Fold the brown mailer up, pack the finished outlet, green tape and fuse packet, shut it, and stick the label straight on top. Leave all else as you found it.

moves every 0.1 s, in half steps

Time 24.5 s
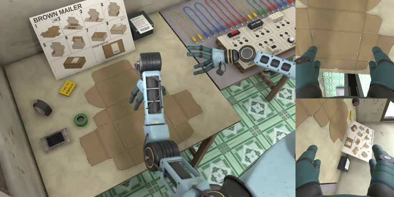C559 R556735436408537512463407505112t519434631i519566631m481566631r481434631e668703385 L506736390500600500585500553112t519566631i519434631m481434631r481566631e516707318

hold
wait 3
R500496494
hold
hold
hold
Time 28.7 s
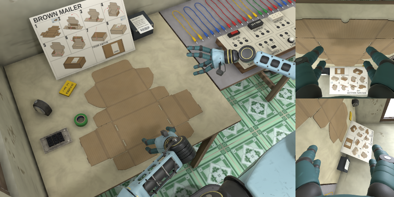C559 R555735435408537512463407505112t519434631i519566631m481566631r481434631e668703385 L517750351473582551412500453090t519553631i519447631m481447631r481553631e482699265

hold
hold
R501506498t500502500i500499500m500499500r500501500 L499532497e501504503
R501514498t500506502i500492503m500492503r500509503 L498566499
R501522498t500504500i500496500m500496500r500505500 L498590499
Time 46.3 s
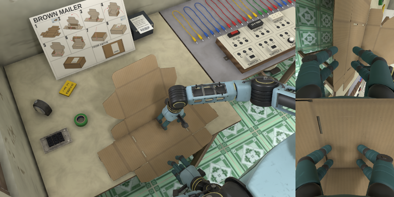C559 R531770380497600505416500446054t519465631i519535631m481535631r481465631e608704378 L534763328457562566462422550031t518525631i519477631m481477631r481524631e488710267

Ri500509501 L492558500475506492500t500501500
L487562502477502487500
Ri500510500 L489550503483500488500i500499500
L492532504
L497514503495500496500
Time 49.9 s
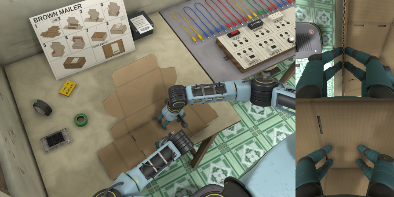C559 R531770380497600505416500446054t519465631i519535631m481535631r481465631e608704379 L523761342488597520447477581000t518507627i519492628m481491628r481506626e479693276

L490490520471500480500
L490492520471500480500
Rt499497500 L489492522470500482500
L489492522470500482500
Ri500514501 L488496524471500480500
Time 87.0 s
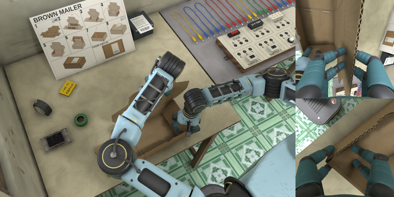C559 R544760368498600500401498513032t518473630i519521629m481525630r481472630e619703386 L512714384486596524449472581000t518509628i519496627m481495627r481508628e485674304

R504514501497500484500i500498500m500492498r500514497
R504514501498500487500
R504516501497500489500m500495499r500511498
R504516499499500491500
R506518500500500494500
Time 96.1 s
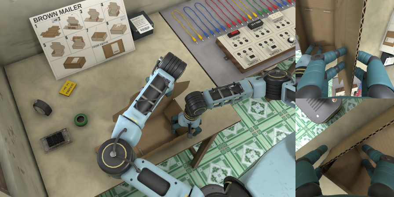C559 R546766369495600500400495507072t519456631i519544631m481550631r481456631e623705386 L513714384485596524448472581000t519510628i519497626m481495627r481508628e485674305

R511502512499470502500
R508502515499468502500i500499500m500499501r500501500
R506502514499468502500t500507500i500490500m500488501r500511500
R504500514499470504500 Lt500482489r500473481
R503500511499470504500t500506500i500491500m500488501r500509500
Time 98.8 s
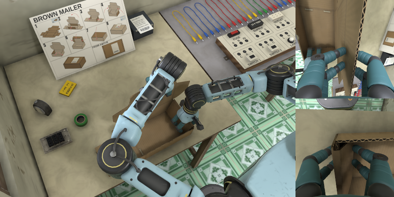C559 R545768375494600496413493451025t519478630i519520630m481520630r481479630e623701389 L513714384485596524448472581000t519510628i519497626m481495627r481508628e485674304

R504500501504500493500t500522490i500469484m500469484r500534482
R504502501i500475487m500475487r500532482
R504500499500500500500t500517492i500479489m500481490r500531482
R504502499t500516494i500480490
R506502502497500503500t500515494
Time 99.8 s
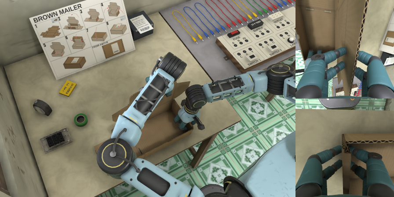C559 R547768376496600497413495451003t518489627i519509627m481509627r481489628e624701389 L513715384486596524448472581000t519510628i519497626m481495627r481508628e485674304

hold
hold
R504500501500500500500
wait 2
R504498501 L501500498t499481490i501517490m501522487r501474483
R506496500t500513494i500479489m500481490r500526484 L503494499t499482491i501516491m501521488r501475484
R521494500 L517494499
R539494497t500512494i500481490m500482491r500525485 L536494499t500484491i501516491m501520488r501476485
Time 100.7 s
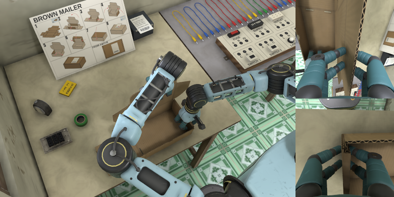C559 R548768376495600497413495451003t518489628i519509627m481509627r481489628e625701389 L514714384486596523448473581000t518510628i519497627m481495627r481508628e485674305

R552496495i500482490m500483491 L551496497
R554500496500502500500m500483492r500524486 L556498496499502502500i501515491r501477485
R539504497t500512495 L539502497m501519489
R521508498 L521504498r501477486
R507508498i500483491m500483492
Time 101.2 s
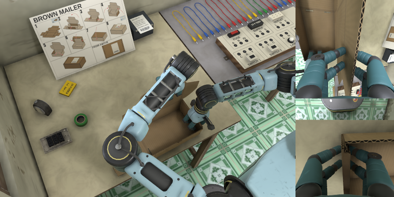C559 R556768376495600498413494452004t518489628i519509628m481509627r481490628e633701391 L522714384485596523449473582000t518510628i519496627m481495627r481508628e488674309

hold
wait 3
R501502498 L501504498
R501500498t500509496i500487494m500488494r500518490 L501508498
Rt500503499i500496498m500496498r500506497
Rt500499500i500501500m500501500r500499500 L501508498
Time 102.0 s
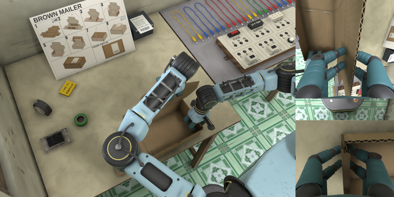C559 R557768376495600498413495452005t518489628i519509628m481510627r481489628e633701391 L522714384485596523449472581000t518510628i519497627m481495627r481508628e488674309

R501500498t500497500i500503500m500503500r500497500
Rt500495500i500505500m500504500r500495500
Rt500492501i500510502m500509502r500492501
Rt500493502i500510502m500510503r500492502
Rt500495502i500507502r500494502
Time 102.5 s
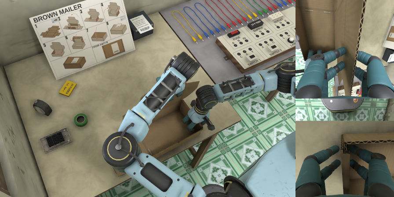C559 R557769376495600497412495452022t518480629i519518629m481518629r481481629e633701391 L522714384485596524449472581000t518510628i519497627m481495627r481508628e488674309

R500494500i500504502
R500474500t500498501m500502501r500498501
R500446500
R500414500i500501500e500462519
R503396503r500499500
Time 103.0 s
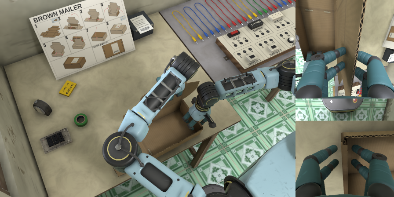C559 R557761376495600498412495452029t518477631i519522631m481523631r481478631e634698393 L522714384485596524449472581000t518510628i519497627m481495627r481508628e488674309

R514408517502500494500
R524438531504500489500
R523478528
R514506517
R506520506
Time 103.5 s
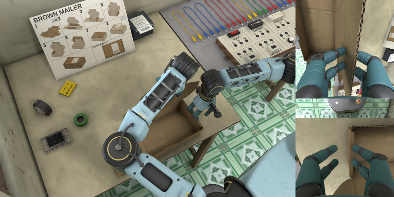C559 R560750380500600499412499452030t518477631i519523631m481523631r481477631e635692395 L522714384485596524449472581000t518510628i519497627m481495627r481508628e488674309

R502522501
R501520498
R501520498 Lt501485492i500514493m500518490
Rm500501501
R502518501501500498500m500502501
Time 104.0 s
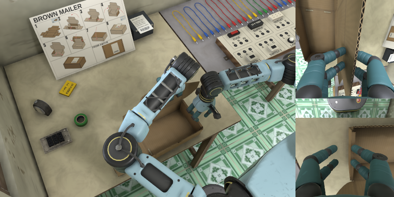C559 R560752380499600499412499452028t518477631i519521630m481521630r481477631e635693395 L523714384485596524449472581000t519510628i519496627m481495627r481508628e488674309

hold
Ri500503502m500503502
Rm500504502
hold
Ri500504502
Rm500505503
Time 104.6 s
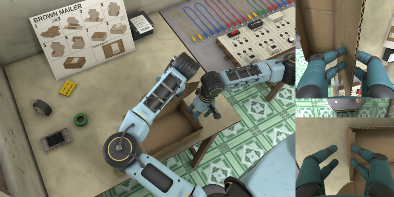C559 R560753380498600499412498452029t518477631i519522630m481521630r481477631e635693395 L523714384485596524449472582000t519510628i519496627m481495627r481508628e488674309

L497506501
Ri500504503 L497502501
Rm500506502 L497500501t500492496i500508496m500509495r500488494
Ri500505502m500506502 Lt500501500i500501500m500501500r500501500
L500500500t500502500i500498500m500498500r500502500
Lt500503500i500496500m500496500r500503500
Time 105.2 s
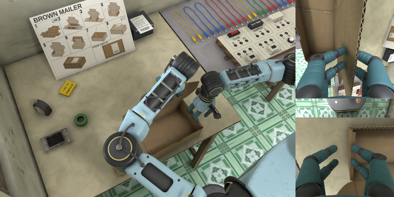C559 R560752380498600499412498452029t518477631i519522631m481522631r481477631e635693395 L522714384485596523449472582000t519512628i519496627m481494627r481511629e488674309

Rm500506502 Lt500511501i500484502m500486502r500511501
Ri500505502m500507503 Lt500517502i500478503m500480503r500517502
Lt500513502i500482503r500514502
Lt500506501m500490502
R503516499501500496500m500507502 Lt500501501m500495501
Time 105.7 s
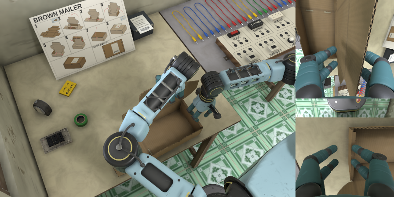C559 R560752380498600499412498452029t518477631i519523631m481522631r481477631e636693395 L523714384485596523449472582037t519528630i519474630m481475630r481526631e488674309

Ri500505501 Li500498501
Lr500501500
Rm500507502
Ri500505501
Rm500508502
L489494496
L474482490
R503512499 L450468480
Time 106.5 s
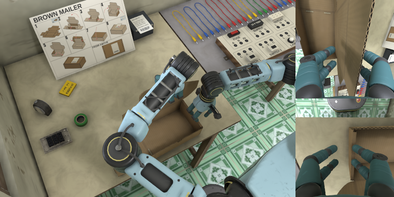C559 R560752380498600499413498452030t518477631i519524631m481523631r481477631e636693395 L521713383485596523449472582039t519528631i519472631m481473631r481528631e487674308

R501502498 L424456470
R501496498501508496500 L402452457
R499488497503520499500 L389456446500498500500
R497484489505540504500 L384468436502492494500t500497499i500504499m500504499r500496499
R493484477506558508500i500499500m500501500 L381484431504482487500t500490498i500515496m500514497r500486497
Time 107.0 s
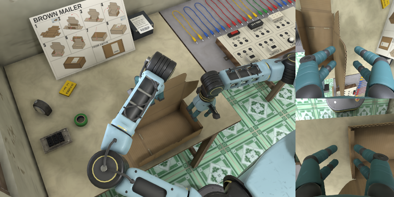C559 R560751380498600500408499461034t518477631i519527632m481529633r481477631e636693395 L501705375486596524448472581038t519527631i519473631m481473631r481527631e479671294

R487488462507574513500i500497499m500495499 L385506431508468473500t500496499i500506499m500505499r500494499e468506387
R481494452506584514500i500496499m500494498 L391528432514452461500t500489498i500516496m500516496r500484496
R477498447505588518500 L396546438517440451500t500501501i500498501m500498501r500502501
R476498444505590518500 L403556442517434445500t500495500i500507499m500507499r500493499
R477500445506590521500 L416566448516432442500t500503501i500495502m500495502r500504502
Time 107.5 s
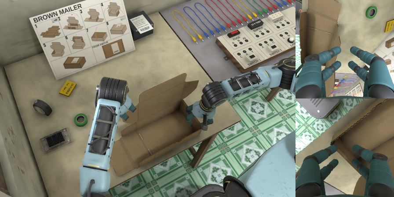C559 R555750371491599508402489518030t518477631i519524631m481524631r481477631e633698392 L479711361504595531419485556018t519519630i519485629m481484629r481516629e475674269

R478500443506590521500m500499500e464532474 L430576457512434441500t500495499i500507499m500507499r500493499
R477500445506590521500 L449588467507436437500t500498501i500500502m500500502r500500502
R477498447504588520500 L467602479504438434500m500501502
R479498452503580518500 L479612487500440433500t500502501i500498501m500498501r500502501
R482498457503570516500 L487616494496442432500t500493498i500511496m500511496r500489496
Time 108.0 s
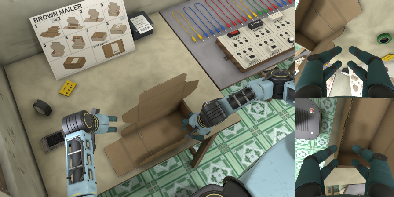C559 R550749360486597520434476571030t518477631i519523631m481523631r481477631e624706386 L469729355529585544404526513014t519516631i519486631m481486631r481514631e476679258

R489500469503552511500 L494616505493444429500t500496500i500504500m500504500r500496500
R495500482502530507500 L499612516491446428500i500502501m500502501r500498501
L503608532487450429500t500498501i500500502m500500502r500500502e513564571
L507602546482452429500t500497500i500502501m500502501r500498501
R503500499 L509590551481458433500t500496501i500504501m500504501r500496501
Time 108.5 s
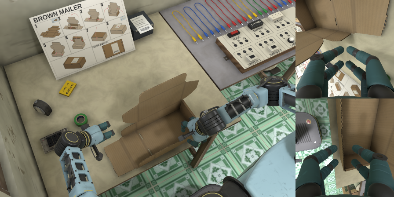C559 R548749356486596525454472584030t518477631i519523631m481523631r481477631e621709382 L467753359551567554433570476003t519511631i519491631m481491631r481509631e479692268

L513576546482466442500t500496500i500504500m500504500r500496500
L513554533488476458500t500495500i500504500m500504500r500496500
L511530518t500495498i500508497m500508497r500492497
Lt500488494i500519490m500519490r500481490
L506500502498498499500t500493496i500512494m500512494r500488494
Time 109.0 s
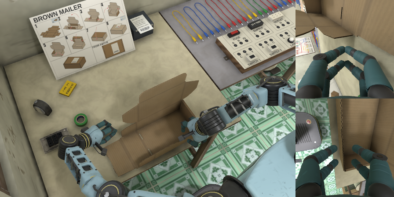C559 R548749356486596524454472584030t518477631i519523631m481523631r481477631e620709382 L469763366559556558460583461000t519506631i519495631m481494631r481506631e484700283

Lt500497499i500506498m500506498r500494498
Lt500498499i500505498m500505498r500495498
Li500504498r500495498
L504498499m500505497
Lr500495497
L506498500t500498499
L509496499m500505498
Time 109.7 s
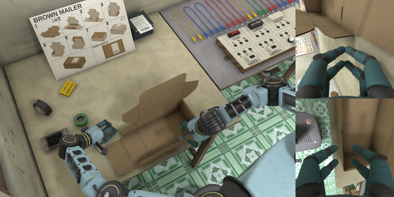C559 R548749356486596524454472584030t518477631i519523631m481523631r481477631e620709382 L469763366559556558460583460000t519507631i519494631m481494631r481506631e484700283

R505498497 L509494499r500496498
Lm500504498
hold
Li500504498
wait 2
R500510500494500498500t500503499i500496499m500496499r500503499
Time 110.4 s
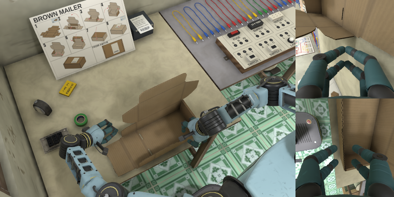C559 R549749356486596524454472584030t518477631i519523631m481523631r481477631e621709382 L469763366559556558460583460000t519507631i519494631m481493631r481506631e484700282

R499522502491500495500t500507498i500489497m500489497r500511497 L503498499r500496498
R499532502485500493500t500505500i500495500m500495500r500504500 Lt500498499
R501534503486500491500i500497501r500503501
R501534503483500493500t500504499i500493498m500493498r500506498
R501532503485500493500t500503501i500497501m500497501r500502501e503502499
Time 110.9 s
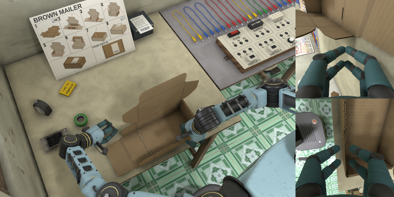C559 R548755356491598516452482586016t518483630i519516630m481516630r481484630e621711381 L469763366559556558460583460000t519507631i519494631m481494631r481506631e484700282

R499528504487498494500t500504501i500497501m500497501r500503501
R500522506489498495500t500503501i500498502m500498502 Li500503498
R498512506t500505500i500496501m500496501r500503501 Lt500498499r500497498
Rt500506500i500495500m500495500r500504500 Lm500503498
Rt500505500i500494500m500494500r500505500 L503496499
